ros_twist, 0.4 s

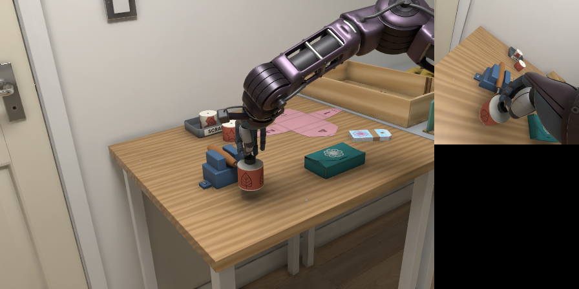R 543 77 102, 2 0 -100, 86 -51 2, 0, tips 11 44 96, 19 43 102, 3 53 106, -10 50 102, -25 48 93. Base. Camera 9 613 476, 69 -59 -41, -67 -74 -7

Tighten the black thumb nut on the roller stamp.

twist: {linear: {x: -0.005, y: -0.001, z: 0.003}, angular: {x: -0.01, y: 0.02, z: 0.08}}
gripper: {position: 0.054}
thumb: {thumb_x: 0.002, thumb_y: -0.058, thumb_z: 0.006}
index: {index_x: -0.003, index_y: 0.036, index_z: 0.002}
middle: {middle_x: 0.001, middle_y: 0.025, middle_z: 0.002}
ring: {ring_x: 0.000, ring_y: 0.019, ring_z: 0.000}
little: {little_x: 0.004, little_y: 0.027, little_z: -0.003}
cmd_vel: {linear: {x: 0.000, y: 0.000}, angular: {z: 0.000}}
